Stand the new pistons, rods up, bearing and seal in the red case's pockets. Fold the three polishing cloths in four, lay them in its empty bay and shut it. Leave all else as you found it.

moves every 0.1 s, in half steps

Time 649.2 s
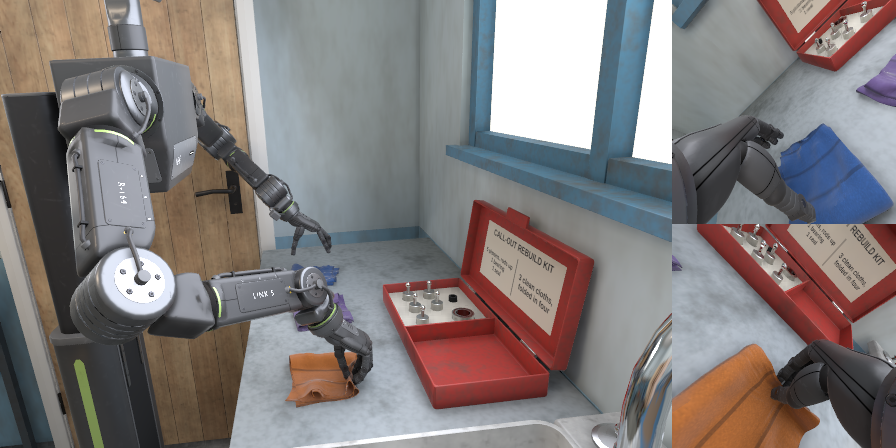C516 R503624430492600498598508517001t513532605i517547606m503545606r490541602l477542592e436554373 L480607552500600500400500490081t512510603i518411604m503411605r489410602l477413586e409530599

R496502498i500492498m501493499
R496502498t500510497i500493498m501496498
Rt501522492i499488495m501493496
Rt502531486i498483492m501490494
Rt503533484i498481492m501489494
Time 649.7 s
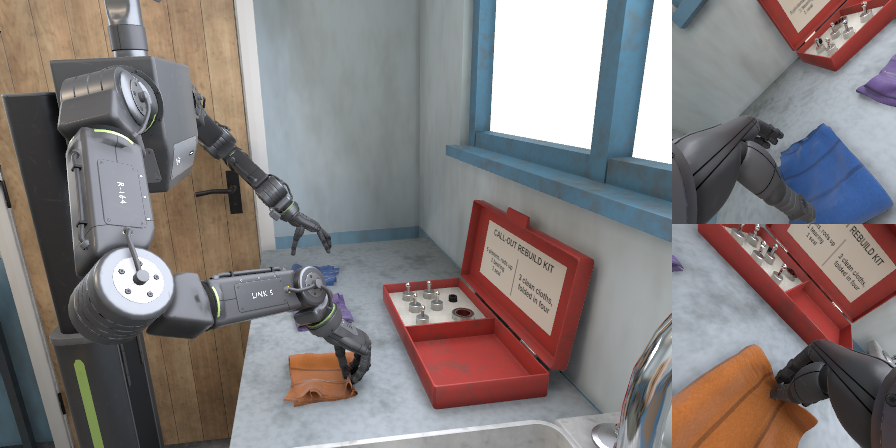C516 R503624430492600499598508517000t513533606i518545606m503544607r490539602l477540592e436554372 L480607552500600500400500490081t512510603i518411604m503411605r489410602l477413586e409530599

hold
hold
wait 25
R502500498500500502500
R506498498500502504500
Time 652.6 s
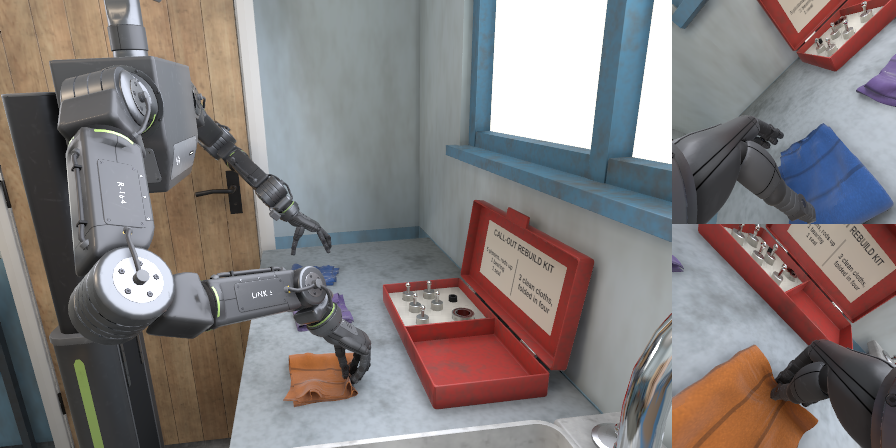C516 R503624430492600499598508517000t513532606i517545606m503544607r490539602l477540592e436554372 L480607552500600500400500490081t512510603i518411604m503411605r489410602l477413586e409530599

R510496499498502506500
R512492499498504508500
R512490501498504508500
R514488501498504508500
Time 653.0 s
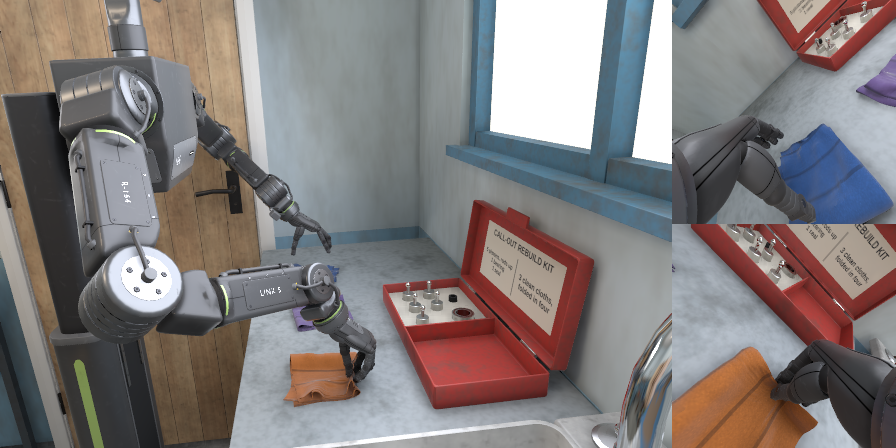C516 R505623430487599498598513515000t513532606i517545606m503544607r490539602l477540592e439554373 L480607552500600500400500490081t512510603i518411604m503411605r489410602l477413586e409530599

R516488501498502506500
R518486501500502508500
R520486501500502508500
R520484501498504508500
